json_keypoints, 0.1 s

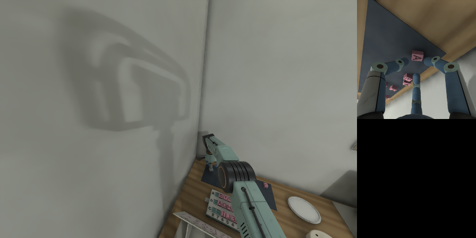R 681 -94 42, 2 -23 -97, 91 -40 11, 38, tips 0 -27 146, 24 13 146, -23 14 146. Base. Camera 65 203 742, 90 -7 -44, -7 -100 0
{"arm": {"points": [678.8, -66.3, 159.0, 654.8, -81.7, 38.8, 707.8, -105.3, 45.4], "thumb": [0.0, -27.2, 146.2], "index": [23.9, 13.3, 146.4], "middle": [-23.3, 13.8, 146.4]}, "base": [0.0, 0.0, 0.000]}

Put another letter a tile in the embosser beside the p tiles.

{"arm": {"points": [678.7, -66.4, 156.5, 655.0, -82.0, 36.3, 707.7, -105.5, 43.0], "thumb": [0.0, -27.1, 146.6], "index": [24.1, 13.3, 146.4], "middle": [-23.4, 13.9, 146.3]}}
